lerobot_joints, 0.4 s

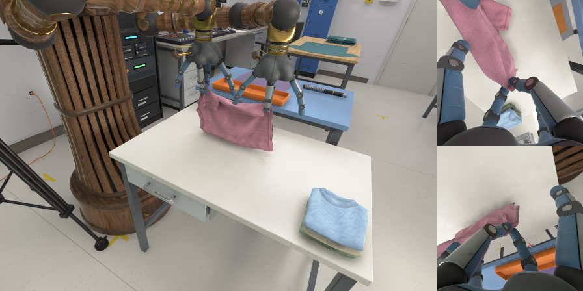R joints 16 107 -90 108 -74 80 159, 537 119 912, 0 8 -100, -38 92 7, 0, tips 0 -8 180, 115 0 177, 0 11 180, -116 0 177. L joints 27 98 -86 75 94 -99 -23, 798 145 911, -1 8 -100, -31 95 7, 0, tips 0 9 179, 115 0 177, 0 -10 180, -115 0 177. Torso joints 113. Base. Camera 1063 -553 1231, -45 69 -57, 81 58 6
{"right_j1.pos": 15.8, "right_j2.pos": 107.4, "right_j3.pos": -90.1, "right_j4.pos": 108.0, "right_j5.pos": -73.6, "right_j6.pos": 80.1, "right_j7.pos": 159.3, "right_grip.pos": 0, "right_thumb_x.pos": 0.0, "right_thumb_y.pos": -8.4, "right_thumb_z.pos": 180.5, "right_index_x.pos": 115.3, "right_index_y.pos": 0.1, "right_index_z.pos": 177.1, "right_middle_x.pos": 0.1, "right_middle_y.pos": 10.5, "right_middle_z.pos": 180.2, "right_ring_x.pos": -115.7, "right_ring_y.pos": 0.1, "right_ring_z.pos": 177.2, "left_j1.pos": 27.1, "left_j2.pos": 97.8, "left_j3.pos": -86.4, "left_j4.pos": 75.4, "left_j5.pos": 93.8, "left_j6.pos": -98.8, "left_j7.pos": -23.4, "left_grip.pos": 0, "left_thumb_x.pos": 0.0, "left_thumb_y.pos": 8.7, "left_thumb_z.pos": 179.0, "left_index_x.pos": 115.4, "left_index_y.pos": 0.1, "left_index_z.pos": 177.2, "left_middle_x.pos": -0.1, "left_middle_y.pos": -10.2, "left_middle_z.pos": 180.4, "left_ring_x.pos": -115.1, "left_ring_y.pos": 0.0, "left_ring_z.pos": 176.7, "t1.pos": 113.1, "forward.pos": 0.0, "left.pos": 0.0, "turn_left.pos": 0.0}

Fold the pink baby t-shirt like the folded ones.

{"right_j1.pos": 20.9, "right_j2.pos": 104.7, "right_j3.pos": -92.0, "right_j4.pos": 112.6, "right_j5.pos": -76.7, "right_j6.pos": 76.6, "right_j7.pos": 158.5, "right_grip.pos": 0, "right_thumb_x.pos": 0.0, "right_thumb_y.pos": 21.5, "right_thumb_z.pos": 159.1, "right_index_x.pos": 115.3, "right_index_y.pos": 0.1, "right_index_z.pos": 177.0, "right_middle_x.pos": 0.4, "right_middle_y.pos": -29.3, "right_middle_z.pos": 148.3, "right_ring_x.pos": -115.5, "right_ring_y.pos": 0.1, "right_ring_z.pos": 177.3, "left_j1.pos": 23.1, "left_j2.pos": 95.9, "left_j3.pos": -88.8, "left_j4.pos": 74.3, "left_j5.pos": 91.7, "left_j6.pos": -97.4, "left_j7.pos": -20.8, "left_grip.pos": 0, "left_thumb_x.pos": 0.0, "left_thumb_y.pos": -18.1, "left_thumb_z.pos": 160.0, "left_index_x.pos": 115.3, "left_index_y.pos": 0.1, "left_index_z.pos": 177.3, "left_middle_x.pos": -0.1, "left_middle_y.pos": 29.7, "left_middle_z.pos": 148.4, "left_ring_x.pos": -115.1, "left_ring_y.pos": 0.0, "left_ring_z.pos": 176.7, "t1.pos": 113.8, "forward.pos": 0.0, "left.pos": 0.0, "turn_left.pos": 0.0}
